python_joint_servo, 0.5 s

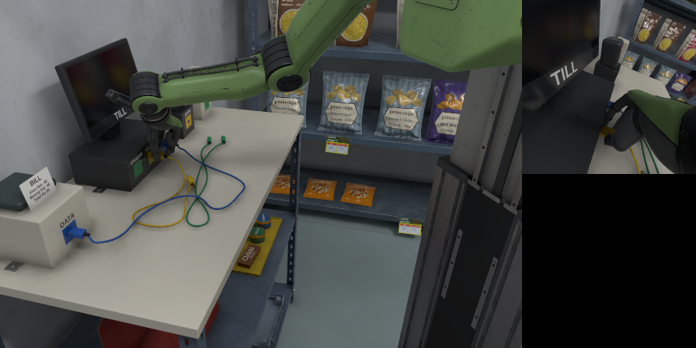R joints 11 37 69 -91 123, 402 -560 51, 20 -11 -97, -63 -77 -4, 11, tips 8 36 124, 26 61 125, -1 63 125, -10 44 56. Torso joints 810. Base. Camera 496 444 539, -30 -82 -49, -94 34 0
arm.servo_j([0.199, 0.638, 1.198, -1.585, 2.147])
arm.gripper.move(0.011)
arm.move_thumb(0.008, 0.036, 0.124)
arm.move_index(0.026, 0.061, 0.125)
arm.move_middle(-0.001, 0.063, 0.125)
arm.move_ring(-0.010, 0.044, 0.056)
torso.move(0.810)
base.move(0.000, 0.000, 0.000)

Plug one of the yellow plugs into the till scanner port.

arm.servo_j([0.217, 0.641, 1.191, -1.563, 2.144])
arm.gripper.move(0.000)
arm.move_thumb(0.021, 0.080, 0.098)
arm.move_index(0.020, 0.039, 0.116)
arm.move_middle(0.005, 0.042, 0.115)
